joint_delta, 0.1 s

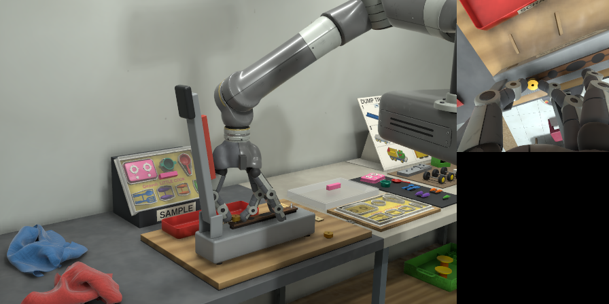R joints 6 79 60 104 113 -68 26, 465 331 115, 0 0 -100, -7 -100 0, 18, tips 0 -22 175, 30 101 174, 0 19 178, -30 101 174. Torso joints 951. Camera -691 689 543, 93 -27 -23, -28 -96 1

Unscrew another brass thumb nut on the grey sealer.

R499499499500501502506485t500504498i500500500m500493497r500500500
